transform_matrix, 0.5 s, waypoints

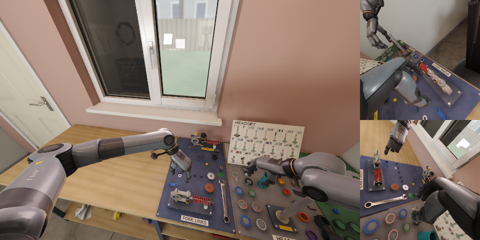R 459 -273 230, 0 1 -100, 76 65 1, 39, tips 17 19 124, 26 74 125, 6 75 125, -15 74 121. L 456 56 162, -11 4 -99, 28 96 0, 42, tips 17 -4 124, 27 -82 125, 6 -44 75, -13 -40 67. Base. Camera 137 13 729, 81 12 -58, 15 -99 0
right matrix: -0.652 0.758 0.004 0.459 0.758 0.652 0.005 -0.273 0.001 0.006 -1.000 0.230; gripper: 0.039; thumb: 0.017 0.019 0.124; index: 0.026 0.074 0.125; middle: 0.006 0.075 0.125; ring: -0.015 0.074 0.121
left matrix: -0.953 0.281 -0.111 0.456 0.279 0.960 0.038 0.056 0.117 0.005 -0.993 0.162; gripper: 0.042; thumb: 0.017 -0.004 0.124; index: 0.027 -0.082 0.125; middle: 0.006 -0.044 0.075; ring: -0.013 -0.040 0.067
base: 0.000 0.000 0.000

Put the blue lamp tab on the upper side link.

right matrix: -0.652 0.758 0.004 0.459 0.758 0.652 0.005 -0.272 0.001 0.006 -1.000 0.230; index: 0.027 0.075 0.125; middle: 0.006 0.074 0.125
left matrix: -0.978 0.043 -0.206 0.480 0.032 0.998 0.057 0.073 0.208 0.049 -0.977 0.137; gripper: 0.018; thumb: 0.017 -0.020 0.124; index: 0.025 -0.065 0.125; ring: -0.013 -0.040 0.066
